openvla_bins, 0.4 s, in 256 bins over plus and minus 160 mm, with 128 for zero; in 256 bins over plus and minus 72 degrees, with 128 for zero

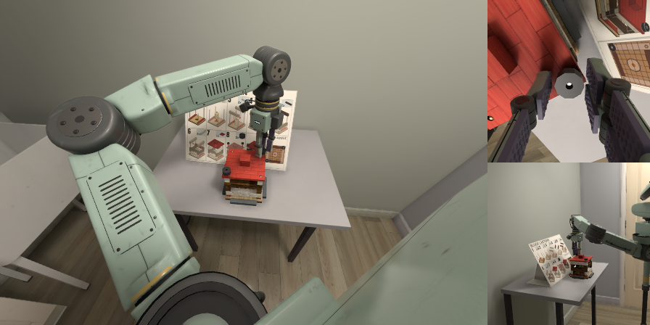R 62 -45 558, 0 71 71, 59 -57 57, 32. Base. Head -30 45. Camera 1330, 0 -71 -71

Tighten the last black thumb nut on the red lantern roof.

128 128 128 128 126 126 41 128 128 128 128 128
